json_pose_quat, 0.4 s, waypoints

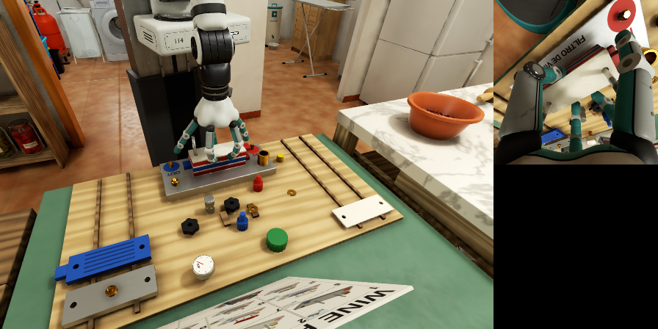R 447 -101 95, 0 0 -100, 97 -23 0, 59, tips 0 -38 147, 90 -29 145, 21 30 147, -21 30 146, -99 -32 140. Base. Camera 914 -370 481, -61 48 -63, 60 80 3
{"arm": {"position": [0.447, -0.101, 0.095], "rotation": [0.000, 0.786, 0.619, 0.000], "gripper": 0.059, "thumb": [0.000, -0.038, 0.147], "index": [0.090, -0.029, 0.145], "middle": [0.021, 0.030, 0.147], "ring": [-0.021, 0.030, 0.146], "little": [-0.099, -0.032, 0.140]}, "base": [0.000, 0.000, 0.000]}

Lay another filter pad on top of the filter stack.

{"arm": {"position": [0.447, -0.102, 0.124], "rotation": [0.000, 0.788, 0.615, -0.001], "gripper": 0.062, "thumb": [0.000, -0.040, 0.146], "middle": [0.022, 0.031, 0.147], "ring": [-0.022, 0.031, 0.146], "little": [-0.099, -0.032, 0.141]}}
